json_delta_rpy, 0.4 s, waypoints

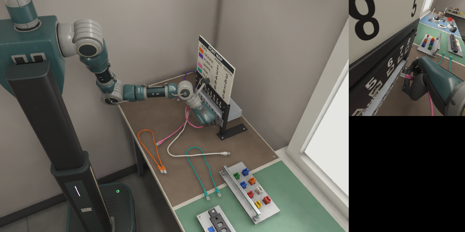R 43 -648 886, 19 -37 -91, -91 -41 -2, 0, tips 16 36 105, 19 57 108, 6 45 62, -10 43 56, -22 42 51. Base. Camera -835 -306 1908, 67 -12 -73, -18 -98 0

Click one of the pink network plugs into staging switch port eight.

{"arm": {"position": {"x": -10.2, "y": 1.6, "z": -1.4}, "rotation": {"roll": -2.7, "pitch": 2.2, "yaw": -5.4}, "thumb": {"thumb_x": 4.3, "thumb_y": 20.3, "thumb_z": -11.5}, "index": {"index_x": 4.0, "index_y": -21.0, "index_z": -16.0}, "middle": {"middle_x": 0.0, "middle_y": -0.8, "middle_z": 0.6}, "ring": {"ring_x": -0.3, "ring_y": -0.5, "ring_z": -0.2}, "little": {"little_x": 0.4, "little_y": 0.0, "little_z": -0.1}}}
